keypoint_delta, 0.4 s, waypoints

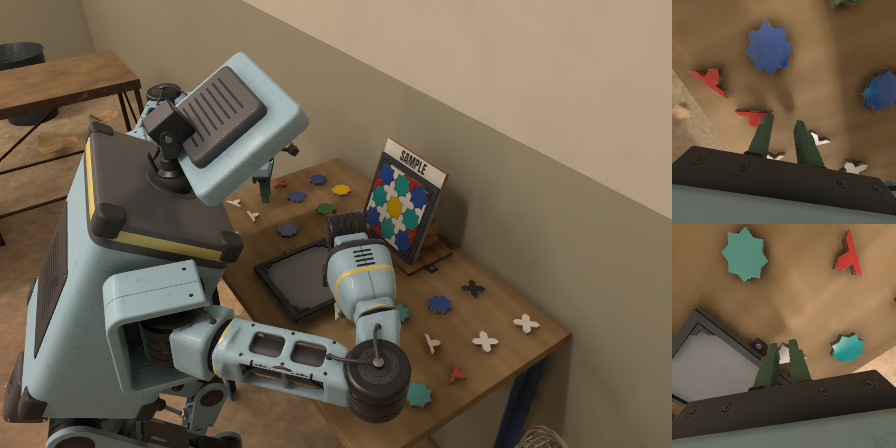R 16 825 793, 0 100 1, 4 1 -100, 15. L -198 839 1241, 0 100 1, -1 1 -100, 30. Base. Camera 878, 0 60 80, 100 0 0

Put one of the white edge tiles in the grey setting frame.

R428502613489501493508501507 L500501500500499500500499500
